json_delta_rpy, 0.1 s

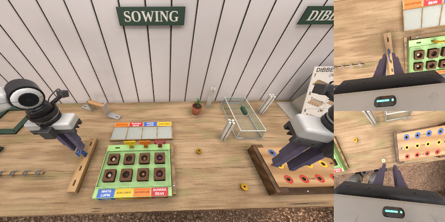R 299 -330 195, 0 0 -100, -28 -96 0, 27. L 404 347 99, 0 0 -100, 4 -100 0, 20. Base. Head 0 46. Camera 150 0 560, 70 0 -72, 0 -100 0

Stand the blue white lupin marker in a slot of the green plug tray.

{"left": {"position": {"x": 0.2, "y": -0.8, "z": -4.9}}}
